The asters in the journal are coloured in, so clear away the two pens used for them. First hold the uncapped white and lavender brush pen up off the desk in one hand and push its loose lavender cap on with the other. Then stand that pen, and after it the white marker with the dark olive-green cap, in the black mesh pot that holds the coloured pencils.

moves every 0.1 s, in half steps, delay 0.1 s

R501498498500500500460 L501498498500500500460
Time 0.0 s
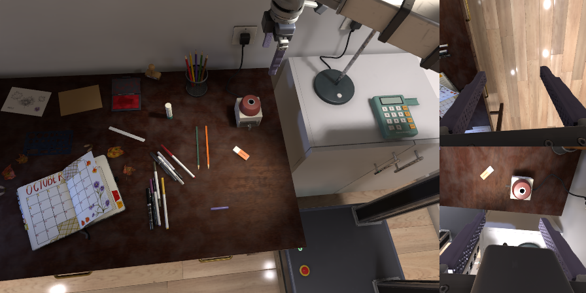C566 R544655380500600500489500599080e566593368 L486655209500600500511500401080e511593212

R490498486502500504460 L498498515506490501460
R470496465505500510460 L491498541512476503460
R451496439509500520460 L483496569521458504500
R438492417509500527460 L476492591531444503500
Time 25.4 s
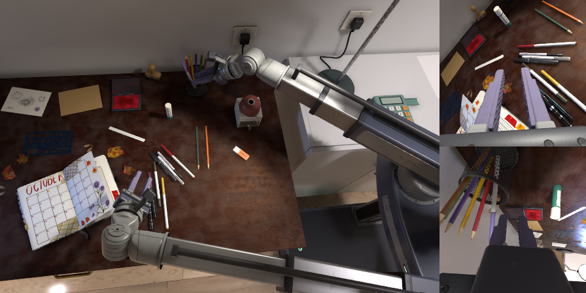C566 R492718401435574516490512401013e553671378 L461710315505562579582543461024e483671261

R468532403491442473500
R468524403490440478500
R469516406488438481500
R466508406488436485500
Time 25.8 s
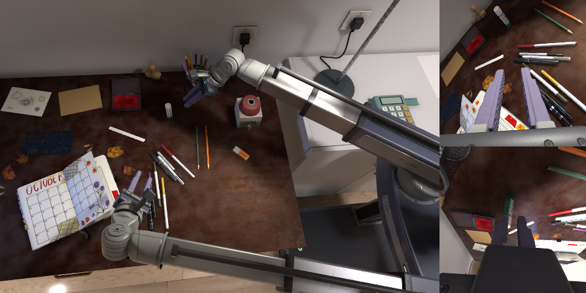C566 R486724381449585487532504405013e538671378 L461710315505562579582543461024e483671261

R467500409487436490500
R468494412485434493500
R467488416486434496500
R465480420484432499500
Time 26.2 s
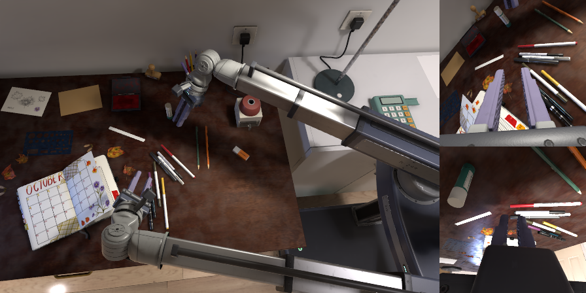C566 R479725363468586460571493429013e520671377 L461710315505562579582543461024e483671261

R465474420482432503500
R464468426479432508500
R463464427478432510500
R463460435475434513500
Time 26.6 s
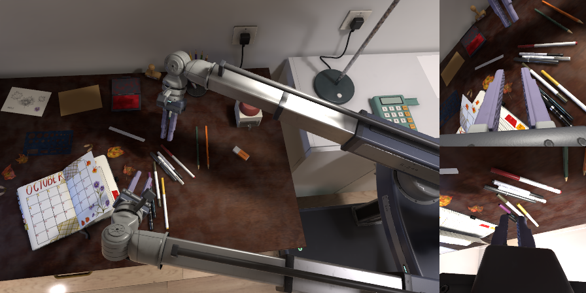C566 R471720347490578439595490471013e499671376 L461710315505562579582543461024e483671261

R462458439474436515500
R468464452477448514500
R476470466483462513500
R490480482489480507500
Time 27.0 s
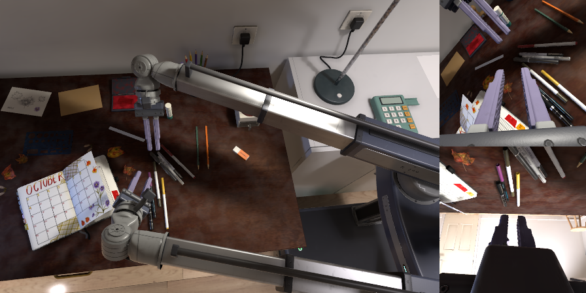C566 R464714336511568427599498513013e480671373 L461710315505562579582543461024e483671261

R499490494496492502500
hold
hold
hold
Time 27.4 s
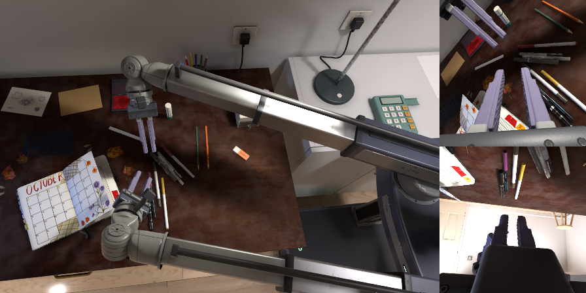C566 R463712335514566426598500519013e478671373 L461710315505562579582543461024e483671261

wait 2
R501504498e500508500 L501504498e503508499
R501518498e500522500 L501518498e503522499
R501536498e501536498 L501536498e502536501
R503550499e502546497 L503550499e503546502
R504556498e501548494 L503556499e504548505
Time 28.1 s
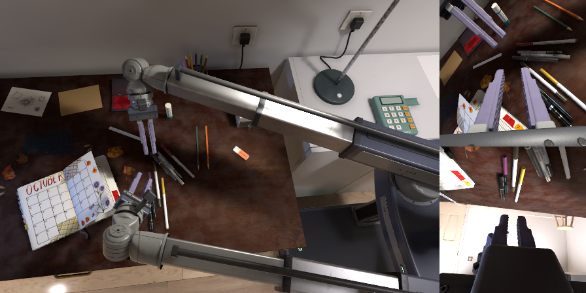C566 R463718335514566426598500519013e478677373 L461715315505562578582543461024e483677262

R504552498e500548496 L503552499e502548504
R501552498e499546497 L501550498e502546501
R500550500e498546499 L501550498e502546501
R501548498e500546500 L501548498e503546499
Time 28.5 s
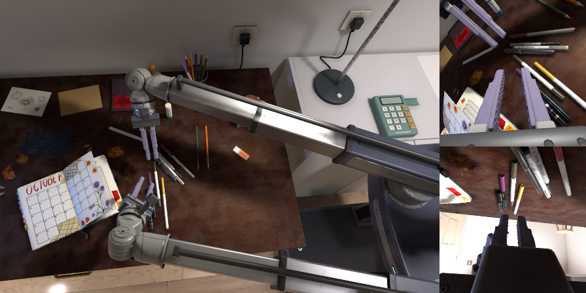C566 R463729335514567427598500519013e479687373 L461726315505563578582542461024e483687262

R503544499e500546500 L503544499e503546499
R503536499e500546504 L503534499e503546495
R503518499e500528504 L502518497e503528495
L502504497
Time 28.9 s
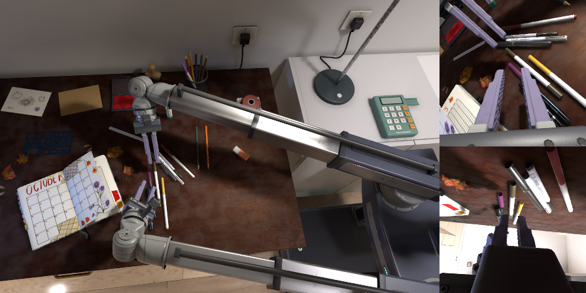C566 R463737335514566426598500519013e478696373 L461735315505562579582543461024e483696261

hold
hold
hold
R499512497511498502500
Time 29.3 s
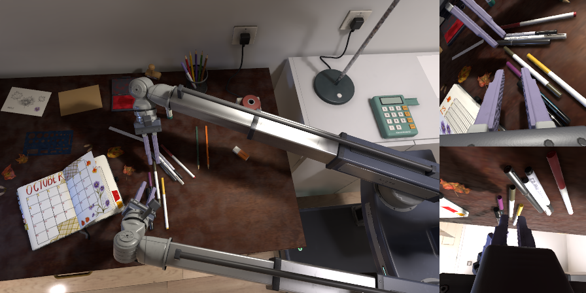C566 R463737335514566426598500519013e479696373 L461735315505562578582543461024e483696261

R499528494518496504500
R499534490523496505500
R500532488523498505500
R501526491521500504500
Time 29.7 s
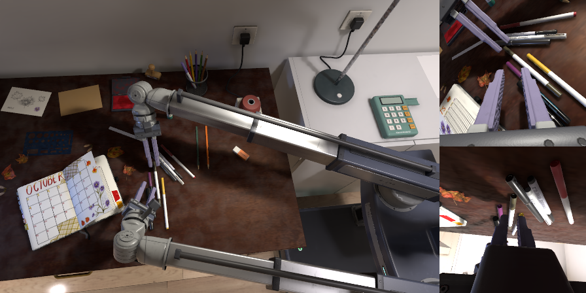C566 R463743334514574435598500521013e479696366 L461735315505562578582543461024e483696261

R501520494517500503500
R502512497511500502500
R502506497508500503500
hold
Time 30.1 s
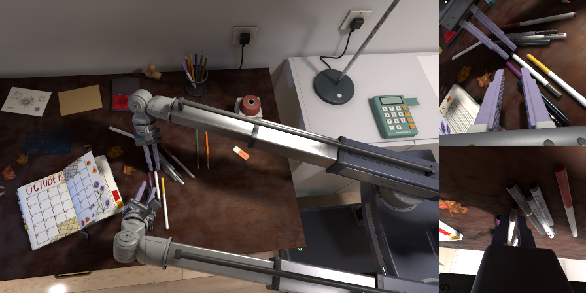C566 R463747333512581443598500521013e480696362 L461735315505562578582543461024e483696261

hold
R500498500
R500498500500500500487
hold
R503496499
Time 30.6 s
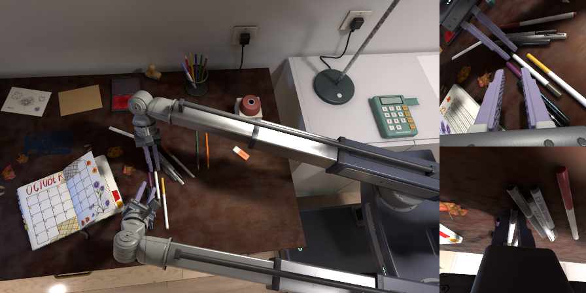C566 R463748333512582444598500521012e480696361 L461735315505562578582543461024e483696261

hold
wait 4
R501492498 L503492499
R501480498e500484500 L503478499e503484499
R503462499e499466502 L503460499e501466498
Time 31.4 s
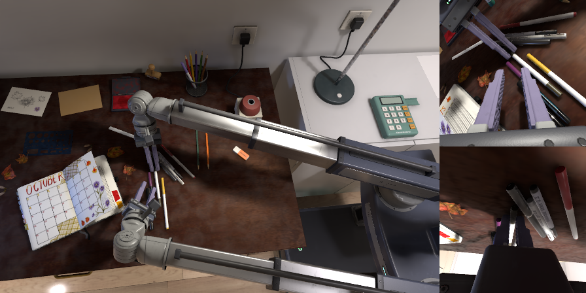C566 R463747333512582444598500521008e480695361 L461734315505562579582543461024e483695261

R503446499e500456504 L501446498e501456498
R503438499e499452506 L501438498e500452496
R501440498e497452505 L501440498e502452497
R501448498e500454500 L503448499e503454499
